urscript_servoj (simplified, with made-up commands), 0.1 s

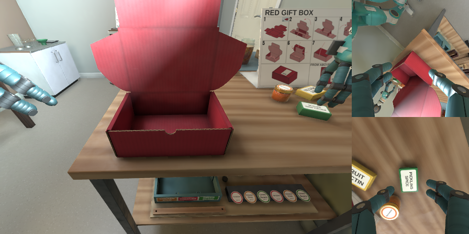R joints 64 67 -60 68 87 -81 -136, 521 -447 69, 0 0 -100, -86 52 0, 66, tips 0 -42 145, 12 41 147, -12 41 147. L joints 43 70 -34 107 -71 71 74, 407 197 144, -3 -64 -77, 78 47 -42, 76, tips 0 47 146, 12 -46 146, -12 -47 146. Torso joints 486. Base. Head -4 37. Camera 195 -6 257, 80 -6 -60, -7 -100 0
right: servoj([1.1138, 1.1770, -1.0493, 1.1890, 1.5102, -1.4169, -2.3669])
right: rq_move(121)
right: set_thumb([0.000, -0.042, 0.145])
right: set_index([0.012, 0.041, 0.147])
right: set_middle([-0.012, 0.041, 0.147])
left: servoj([0.7479, 1.2145, -0.5974, 1.8739, -1.2380, 1.2427, 1.3001])
left: rq_move(101)
left: set_thumb([0.000, 0.047, 0.146])
left: set_index([0.012, -0.046, 0.146])
left: set_middle([-0.012, -0.047, 0.146])
set_torso([0.486])
set_base([0.000, 0.000, 0.0000])
set_head([-0.0703, 0.6465])

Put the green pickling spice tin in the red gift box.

right: servoj([1.0861, 1.1528, -1.0527, 1.1529, 1.4983, -1.3821, -2.3889])
right: rq_move(138)
right: set_thumb([0.000, -0.036, 0.145])
right: set_index([0.012, 0.036, 0.147])
right: set_middle([-0.012, 0.036, 0.147])
left: set_thumb([0.000, 0.048, 0.146])
left: set_middle([-0.012, -0.046, 0.146])
